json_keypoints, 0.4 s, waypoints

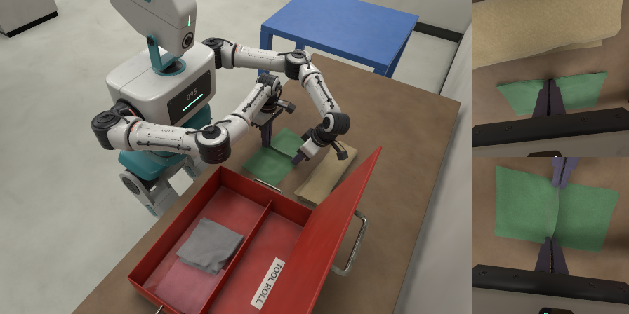R 347 157 27, 7 -1 -100, -9 -100 0, 3. L 478 146 26, -37 4 -93, -10 -99 0, 3. Base. Camera 711 -583 904, -36 54 -76, 82 57 1
{"right": {"points": [338.8, 158.1, 146.4, 348.2, 169.0, 26.7, 346.0, 145.7, 26.7]}, "left": {"points": [521.8, 140.8, 137.5, 476.4, 134.3, 26.0, 478.7, 156.9, 26.1]}, "base": [0.0, 0.0, 0.000]}

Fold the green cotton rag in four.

{"right": {"points": [339.1, 158.0, 176.5, 348.2, 168.5, 56.8, 346.1, 146.0, 56.8]}, "left": {"points": [521.9, 141.1, 168.4, 476.4, 133.2, 56.9, 479.0, 158.6, 56.9]}, "base": [0.0, 0.0, 0.001]}
